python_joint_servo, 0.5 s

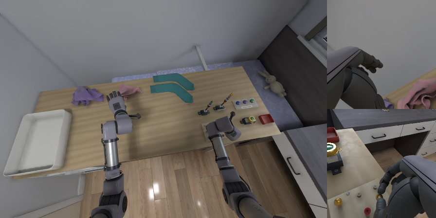R joints 2 12 82 -24 -93 145, 390 -484 862, 35 -22 -91, -73 -68 -12, 1, tips 15 34 108, 22 56 110, 5 44 67, -12 41 60, -27 39 54. L joints 6 -2 104 151 43 -158, 606 209 1017, 52 24 -82, -80 -21 -57, 96, tips 15 12 123, 26 -105 124, 5 -106 125, -16 -106 122, -40 -102 103. Torso joints 581. Base. Camera 221 -8 1673, 43 -5 -90, -12 -99 0
right.servo_j([0.033, 0.207, 1.438, -0.427, -1.630, 2.539])
right.gripper.move(0.001)
right.move_thumb(0.015, 0.034, 0.108)
right.move_index(0.022, 0.056, 0.110)
right.move_middle(0.005, 0.044, 0.067)
right.move_ring(-0.012, 0.041, 0.060)
right.move_little(-0.027, 0.039, 0.054)
left.servo_j([0.109, -0.043, 1.823, 2.628, 0.755, -2.764])
left.gripper.move(0.096)
left.move_thumb(0.015, 0.012, 0.123)
left.move_index(0.026, -0.105, 0.124)
left.move_middle(0.005, -0.106, 0.125)
left.move_ring(-0.016, -0.106, 0.122)
left.move_little(-0.040, -0.102, 0.103)
torso.move(0.581)
base.move(0.000, 0.000, 0.000)

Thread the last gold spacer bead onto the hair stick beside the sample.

right.servo_j([0.068, 0.158, 1.640, -0.493, -1.633, 2.151])
right.gripper.move(0.000)
right.move_thumb(0.016, 0.038, 0.106)
right.move_index(0.022, 0.053, 0.107)
right.move_ring(-0.012, 0.041, 0.059)
right.move_little(-0.027, 0.039, 0.053)
left.servo_j([0.109, -0.043, 1.823, 2.627, 0.754, -2.764])
